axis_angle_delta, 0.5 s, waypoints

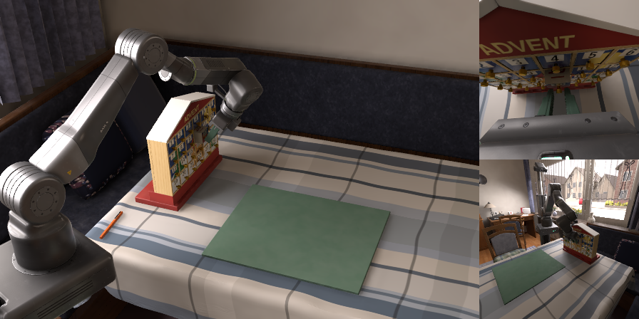R 696 70 172, -19 54 -82, 94 34 0, 21. Base. Camera -463 -1225 1134, 60 61 -52, 69 -72 -5

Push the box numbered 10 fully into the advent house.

position: -0.6 1.5 0.0; rotation: -0.54 0.74 0.41 0.1
base: 0.0 0.0 0.0
